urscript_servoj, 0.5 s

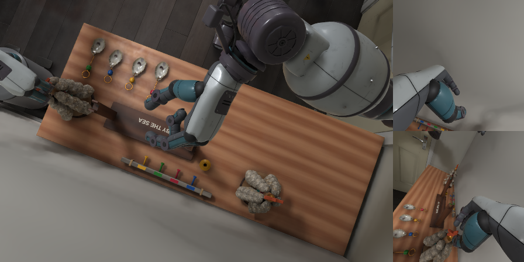R joints 114 68 -105 85 125 -61 -61, 701 -437 297, -1 0 -100, 39 92 -1, 23, tips 21 36 153, 34 79 155, 9 80 155. L joints 85 28 -52 121 35 -85 114, 696 -87 549, 33 -74 -59, -92 -40 -1, 20, tips 22 -30 154, 23 -87 155, 9 -54 93. Torso joints 526. Base. Camera 730 10 1166, -7 -3 -100, -36 93 0
servoj([1.9812, 1.1893, -1.8284, 1.4907, 2.1866, -1.0699, -1.0575]) # right
rq_move(205) # right
set_thumb([0.021, 0.036, 0.153]) # right
set_index([0.034, 0.079, 0.155]) # right
set_middle([0.009, 0.080, 0.155]) # right
servoj([1.4818, 0.4824, -0.9001, 2.1170, 0.6068, -1.4909, 1.9915]) # left
rq_move(211) # left
set_thumb([0.022, -0.030, 0.154]) # left
set_index([0.023, -0.087, 0.155]) # left
set_middle([0.009, -0.054, 0.093]) # left
set_torso([0.526])
set_base([0.000, 0.000, 0.0000])

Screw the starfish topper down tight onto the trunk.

servoj([1.9536, 1.1941, -1.8288, 1.5002, 2.1734, -1.0300, -1.0427]) # right
rq_move(246) # right
set_thumb([0.021, 0.045, 0.154]) # right
set_index([0.034, 0.068, 0.155]) # right
set_middle([0.009, 0.070, 0.155]) # right
servoj([1.4818, 0.4829, -0.8997, 2.1179, 0.6069, -1.4912, 1.9918]) # left
rq_move(212) # left
set_index([0.023, -0.086, 0.155]) # left
set_base([0.000, 0.000, -0.0001])
